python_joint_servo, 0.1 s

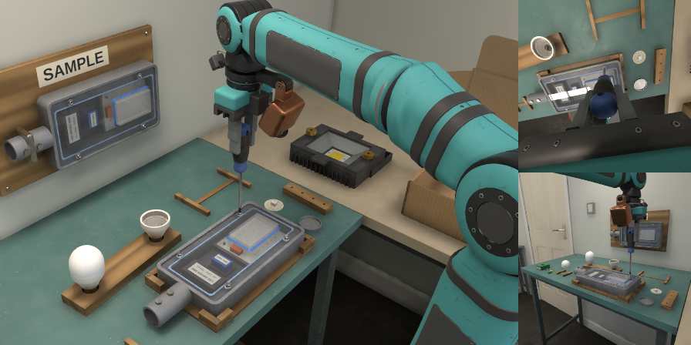R joints -3 -12 106 0 86 161, 534 23 212, 0 0 -100, 38 -93 0, 31. Camera -263 468 751, 71 -43 -55, -49 -87 5
arm.servo_j([-0.050, -0.207, 1.849, 0.000, 1.497, 2.803])
arm.gripper.move(0.031)

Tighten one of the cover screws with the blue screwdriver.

arm.servo_j([-0.051, -0.208, 1.844, 0.000, 1.503, 2.656])
arm.gripper.move(0.022)
